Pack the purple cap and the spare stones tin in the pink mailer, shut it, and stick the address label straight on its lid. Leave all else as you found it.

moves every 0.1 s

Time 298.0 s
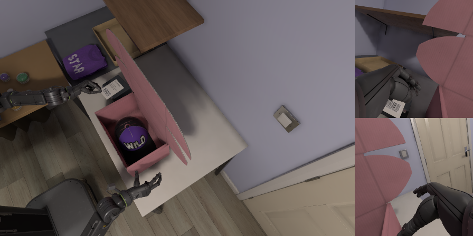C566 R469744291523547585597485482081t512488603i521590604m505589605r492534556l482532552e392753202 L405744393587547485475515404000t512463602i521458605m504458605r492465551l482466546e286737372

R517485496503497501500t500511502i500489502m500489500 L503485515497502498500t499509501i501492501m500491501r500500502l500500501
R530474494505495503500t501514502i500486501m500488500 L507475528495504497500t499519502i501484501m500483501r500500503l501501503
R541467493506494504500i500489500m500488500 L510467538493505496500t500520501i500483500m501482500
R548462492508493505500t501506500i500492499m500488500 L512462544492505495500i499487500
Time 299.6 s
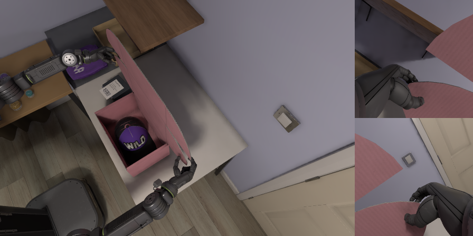C566 R506719301502527596600499498029t513519604i520561605m505561605r492534556l482532550e416721226 L429719421588527462460500408032t513483605i520438606m505438605r492466556l482467550e317714375

Rt500498500
hold
hold
hold
R497499499 L498499498
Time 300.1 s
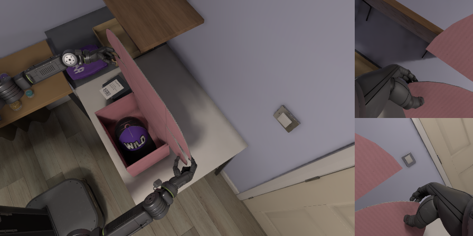C566 R506719301502527596600499498032t513517604i520562605m505561605r492534556l482533550e416721225 L429719421588527462461500408032t513483605i520438606m505438605r492466556l482467550e317714375

L498499498
hold
R498498499 L498498498
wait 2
R497499499t500503500i500497500m500498500 L497499498t500496500i500504500m500503500
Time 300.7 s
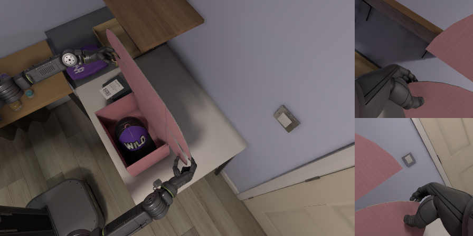C566 R506719301502527596600499498032t513517604i520562605m505561605r492534556l482533550e416721225 L429719421588527462461500408032t513483605i520438606m505438605r492466556l482467550e317714375

R496500498500500501500t500505500i500495500m500495500 L496499497t500494500i500506500m500505500
R495500497i500495500 L495499496500499500500t500494500i500506500m500505500
R494499497t500504500i500494500m500495500 L495499496t500494500i500507500m500505500
R493499497501501500500t500504500i500494500m500495500 L494499495t500495500i500506500m500505500
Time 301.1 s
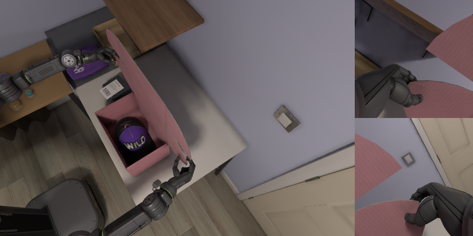C566 R505719301502527596600500498022t513522604i520556605m505557605r492534556l482533550e415722224 L428719420589527463461500408020t513477605i520445606m505443605r492466556l482467550e315714376

R493499496i500494500m500495500 L494498495500499500500t500494500i500507500m500505500
R492499495t500503500i500494500m500495500 L493499494t500494500i500507500m500506500
R492499495500501500500t500504500i500494500m500495500 L493499493500498499500t500494500i500507500m500506500
R491499495500502500500t500504500i500494500m500495500 L492499492500498499500t500494499i500507499m501506499
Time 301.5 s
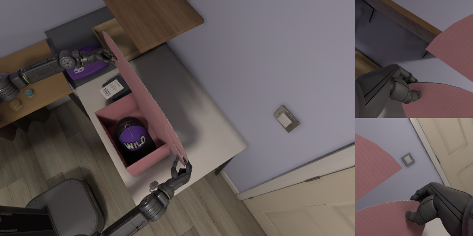C566 R503719299503527596600500497011t513526604i520549606m505551605r492534556l482533550e415725220 L426719419589527464463500407006t513470605i520452606m505450606r492466556l482467550e311714378

R489499495501502500500t500504500i500494500m500495500 L491499490500498499500t500496499i500503499m500506499
R480499493501504499500t500504500i500494499m500495500 L486500484500497499500t500499499i499502499m500505500
R470501491502505500500t500504500i499498499m500495500 L481500475499496499500t500494498i499504499m500501499
R461501491502507500500t500501500i499497499m500499500 L477500467499494498500t501490497i499506499m500503498r500500498l500500499
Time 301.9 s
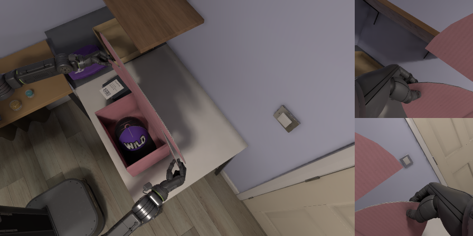C566 R498719297508526596600500492003t513530605i521544606m505546606r492534556l482533550e412730214 L422720415591526467466500406002t512468604i520455606m505453606r492466556l482467550e304715380

R457500493503508500500t501505498i499496499m500497498r500500499l500500499 L477500463499491497500t502487496i498507498m500506496l500500498
R455500498503511499500t501509496i499494498m500495496r500500497l501500498 L480499461500488497500i498508497m499507496r500500497
R455500503504513499500t501510496i498492497 L485499459500486496500l501500498
R455500508504514499500r500500498l501500498 L490499458500485496500t503491497r500500498l501500498
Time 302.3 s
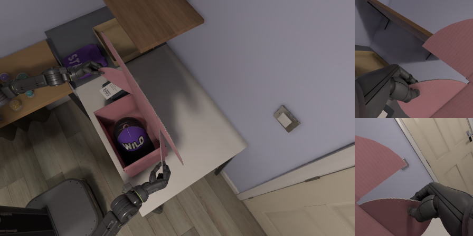C566 R483720296520523595598500479000t513534603i521545606m505546605r492534552l483533549e404742210 L414720402595524479478500402000t512465604i521455606m505454605r492466553l482467548e296728376

R456501512504515499500t500506498i497491497r500500498l500500498 L493500457500484496500r500500498e509536479
R458502516504516499500r500500498l500500498 L497501456500484496500
R460502519503517499500r500500498l500500498e467529541 L501501456500483496500i497509496m500504498r500500498l500500498
R462502523503518499500m500497499r500500498e467523546 L506502456500482497500
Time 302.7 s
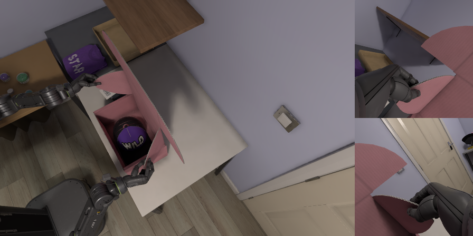C566 R469720300538519590592500461000t513533603i520544606m505545604r492534550l482533546e393755220 L413720388598519498498501400000t513466604i521455606m505455604r492467551l483467546e299740368

R464503526502519499500t500508497i498492497l500501498e472515545 L510502456500481498500t502489496m500503499r500500498l500500498
R466505528500519500500e477509543 L512504457499481499500e547527456
R467508526499519501500t500509497r499501499l500501498e479505541 L512507459499481501500e546528447
R470516516496515503500e479506528 L503516465499485505500r499499498l500499499e532529446
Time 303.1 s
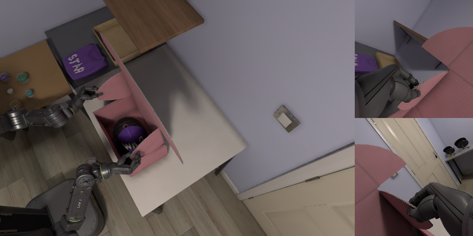C566 R458721308558518579581500441000t514531604i521544606m506544604r492534548l482534544e384759235 L416721375596517520521500402000t513467604i521454606m505455604r492467549l482467544e313750354

R473524504494509505500t500510496m499499500l500501499e478509513 L494524472498491508500e514528451
R478531494491504507500e478512502 L486531480497496511500e499527458
R483535491489501509500i497492497r500501499l500501499 L485535486496499514500e493522468
R487538490487500510500 L486538491495500516500e491516476
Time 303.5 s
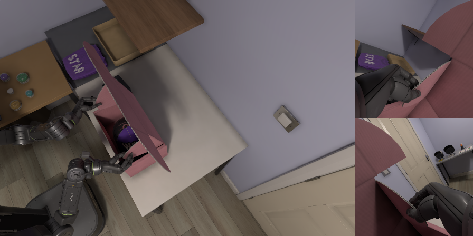C566 R450730308563528572575500434000t514531604i521544606m505544605r491535548l482535543e376763237 L412731368592528528530500405000t513467604i521454606m505455604r491466548l482466544e315759339

R490539491487500511500 L488538494495501517500e493514476
R494537492487500511500 L491537496495501516500e495513474
R496533494489499510500 L493533497495501515500t501488496m500501500r500499499l500499499e498511474
R498523496492499507500t499510497m501500500r500501500 L496522497e500506482
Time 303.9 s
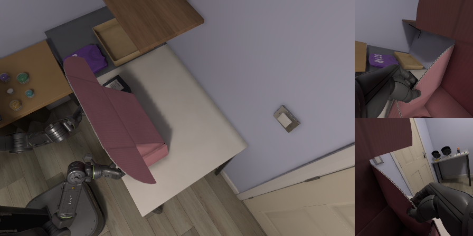C566 R448743304559545567575500434000t514532603i520544606m505544605r492535547l482535543e374765234 L407743367585545527530500405000t513467605i521454606m505456604r491466548l482466543e313764331

L498512497498501506500
R499504500 L500504498
Rt499510496m499497498
hold
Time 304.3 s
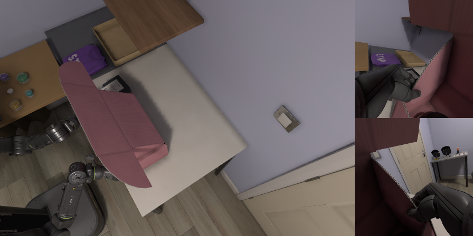C566 R447746304557549565575500434000t513532604i520544606m505543604r492536547l482535543e373765234 L407747366583550525529500404000t513467605i521454606m505456604r492465547l482465543e313765329

Rt499508498i499494498 Lt500491497i498507498r500499500
Rt500503499i500498499m501500500 L500499499t500497499i499502499m500500499
R499499500t500499500i500501500m501502501 L499499499t500501500i500499500m500499500r500501500
R499499499i500501500m501503501 L499498499t500501500m500498500r500501500
Rt500498500i500502500m500503501 L498498499t500502500i500498500m500498501
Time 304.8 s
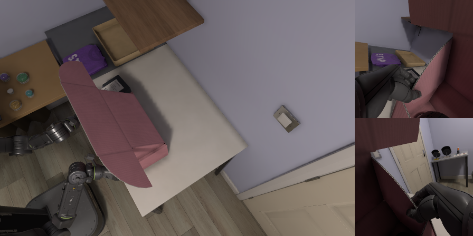C566 R447746304557549566575500434003t514530604i521546606m506545605r492536547l482535543e373765234 L407746366583550525529500404003t513469605i521452606m505455604r492465547l482465543e313765329

R498499498t500498500i500502500m500503500 Lt500502500i500498500m500497501
R496498497t500494500i499506499m500507500r500499501l500499501 L495498497t500505500i500494499m500494500r500500501l500500501e499502493
R486494488t500489500i499514498m500512500r500500503e484506501 L484495491t500510499i500489498m500489500r500500503l500501501e494508478
R479489478500499500500t499484501i499515499m500516501r500499503l500498504e472511499 L471489489500501499500t499514500i499485498m500484501r500499504l500501503e487512469
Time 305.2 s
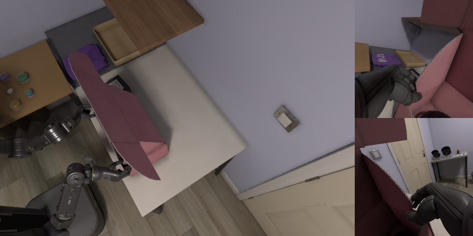C566 R445745302557550566575500434020t513522604i520556605m506554605r492536549l481534543e372766234 L404745365583550525529500404018t513476605i521443605m505446605r492465549l482466544e312766326

R490479468501492499500t499481501i499519500m500518501r500499506e484509486 L467480504501508498500t499517500i499479497m500482501r500501505l501502504e479509490
R510471463502484497500t499483500i500515500m500517500l501499505e510501469 L471471526503516496500t500517500i498480498m500482500r500501503l501501505e474502523
R531464463502479495500t500490500r500499504e535492457 L479465545504522496500t500512500i499490501m500489500r500500502e473492550
R541461466502477494500t500497500r500500502l501500503e546484453 L485462553505523496500i500499502r500500502l500500503e474484562
